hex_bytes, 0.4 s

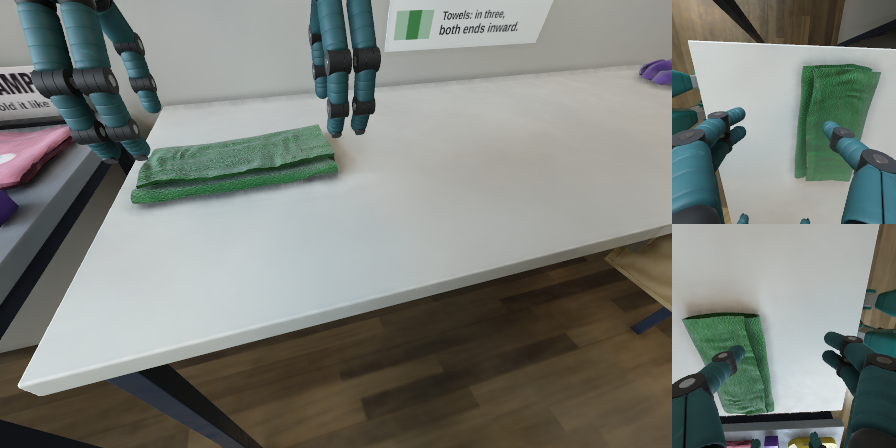R -3 98 297, 0 100 -1, 26 -1 -97, 87, tips 0 -53 145, 12 52 146, -12 52 147. L -190 101 255, -1 100 0, -25 -1 97, 86, tips 0 52 145, 12 -50 147, -12 -51 147. Base. Head -14 43. Camera 1046, 0 68 73, 100 0 0

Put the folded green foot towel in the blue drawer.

8008008008008008004F28008008008008008008008008008008008008008008005228008008008008008008008008008AF935802800800
